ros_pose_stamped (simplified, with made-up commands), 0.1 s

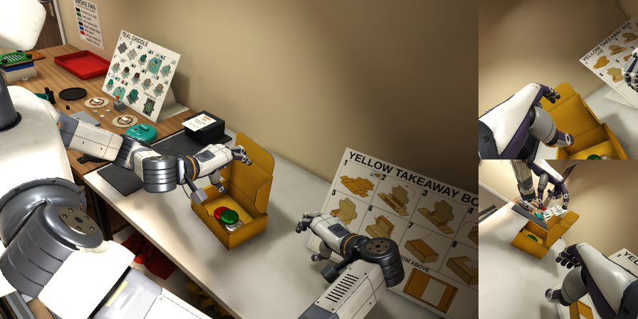R 582 -259 911, 6 43 -90, 13 89 44, 60, tips 15 9 124, 21 84 125, 4 84 126, -13 85 122, -28 87 109. L 501 -45 1011, 61 6 -79, -78 -7 -62, 79, tips 15 0 125, 23 -95 126, 6 -93 126, -10 -38 82, -20 -36 68. Base. Camera 72 -609 1575, 50 64 -59, 81 -58 6
right_pose: {position: {x: 0.5816, y: -0.2594, z: 0.9108}, orientation: {x: 0.071, y: 0.972, z: 0.223, w: 0.016}}
right_gripper: {position: 0.0599}
right_thumb: {thumb_x: 0.0148, thumb_y: 0.0092, thumb_z: 0.1239}
right_index: {index_x: 0.0210, index_y: 0.0840, index_z: 0.1250}
right_middle: {middle_x: 0.0038, middle_y: 0.0842, middle_z: 0.1255}
right_ring: {ring_x: -0.0128, ring_y: 0.0848, ring_z: 0.1217}
right_little: {little_x: -0.0280, little_y: 0.0871, little_z: 0.1094}
left_pose: {position: {x: 0.5011, y: -0.0448, z: 1.0112}, orientation: {x: -0.700, y: 0.636, z: -0.219, w: 0.241}}
left_gripper: {position: 0.0789}
left_thumb: {thumb_x: 0.0152, thumb_y: 0.0000, thumb_z: 0.1248}
left_index: {index_x: 0.0231, index_y: -0.0953, index_z: 0.1262}
left_middle: {middle_x: 0.0059, middle_y: -0.0926, middle_z: 0.1260}
left_ring: {ring_x: -0.0098, ring_y: -0.0381, ring_z: 0.0821}
left_little: {little_x: -0.0203, little_y: -0.0361, little_z: 0.0685}
base: {forward: 0.0000, left: 0.0000, turn_left: 0.000}

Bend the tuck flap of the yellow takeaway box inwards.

right_pose: {position: {x: 0.5817, y: -0.2595, z: 0.9107}, orientation: {x: 0.071, y: 0.972, z: 0.223, w: 0.016}}
right_gripper: {position: 0.0602}
right_thumb: {thumb_x: 0.0149, thumb_y: 0.0090, thumb_z: 0.1239}
right_index: {index_x: 0.0210, index_y: 0.0837, index_z: 0.1251}
right_middle: {middle_x: 0.0038, middle_y: 0.0834, middle_z: 0.1247}
right_ring: {ring_x: -0.0129, ring_y: 0.0844, ring_z: 0.1217}
right_little: {little_x: -0.0280, little_y: 0.0869, little_z: 0.1095}
left_pose: {position: {x: 0.5011, y: -0.0446, z: 1.0112}, orientation: {x: -0.699, y: 0.636, z: -0.219, w: 0.241}}
left_gripper: {position: 0.0960}
left_thumb: {thumb_x: 0.0152, thumb_y: 0.0124, thumb_z: 0.1229}
left_index: {index_x: 0.0210, index_y: -0.1044, index_z: 0.1246}
left_middle: {middle_x: 0.0043, middle_y: -0.1061, middle_z: 0.1249}
left_ring: {ring_x: -0.0132, ring_y: -0.0992, ring_z: 0.1229}
left_little: {little_x: -0.0284, little_y: -0.0883, little_z: 0.1080}
base: {forward: 0.0000, left: -0.0001, turn_left: 0.000}
